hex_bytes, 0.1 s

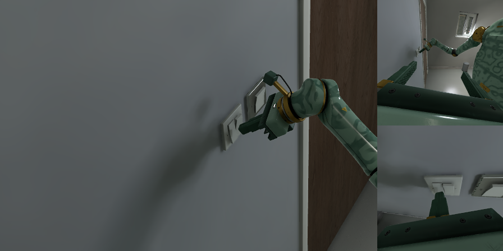R 20 926 1058, -78 57 27, 32 -2 95, 0. L -206 771 431, 65 7 76, 75 16 -65, 110. Camera 2183, -8 65 76, 99 12 0

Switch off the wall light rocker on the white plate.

817832824800800800FFF802807805800800800000
